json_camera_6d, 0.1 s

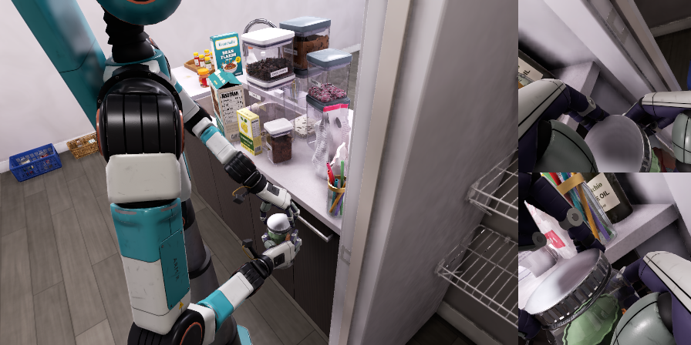R 69 203 980, -1 -32 95, 100 -9 -2, 79, tips 15 3 123, 20 100 120, 4 93 123, -12 95 120, -28 92 103. L 63 153 939, 9 80 59, -98 -4 20, 69, tips 15 -6 123, 24 -90 123, 5 -89 123, -8 -29 64, -17 -31 56. Camera 1650, -9 -80 -59
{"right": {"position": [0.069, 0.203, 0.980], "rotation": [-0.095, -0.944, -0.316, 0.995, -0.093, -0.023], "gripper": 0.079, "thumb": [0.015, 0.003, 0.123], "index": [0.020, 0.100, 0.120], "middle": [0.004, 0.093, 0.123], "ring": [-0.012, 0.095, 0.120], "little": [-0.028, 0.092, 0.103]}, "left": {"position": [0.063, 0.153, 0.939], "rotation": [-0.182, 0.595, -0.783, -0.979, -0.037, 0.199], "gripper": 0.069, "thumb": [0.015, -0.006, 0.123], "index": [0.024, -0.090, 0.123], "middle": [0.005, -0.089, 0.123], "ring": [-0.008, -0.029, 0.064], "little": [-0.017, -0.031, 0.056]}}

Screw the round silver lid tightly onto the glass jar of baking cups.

{"right": {"position": [0.069, 0.202, 0.979], "rotation": [-0.097, -0.944, -0.314, 0.995, -0.096, -0.020], "gripper": 0.064, "thumb": [0.017, 0.049, 0.112], "index": [0.021, 0.086, 0.123], "middle": [0.004, 0.076, 0.122], "ring": [-0.011, 0.085, 0.121], "little": [-0.028, 0.092, 0.103]}, "left": {"position": [0.062, 0.153, 0.940], "rotation": [-0.247, 0.594, -0.765, -0.965, -0.079, 0.250], "gripper": 0.054, "thumb": [0.017, -0.053, 0.109], "index": [0.022, -0.064, 0.122], "middle": [0.005, -0.063, 0.118], "ring": [-0.008, -0.029, 0.063], "little": [-0.017, -0.031, 0.057]}}
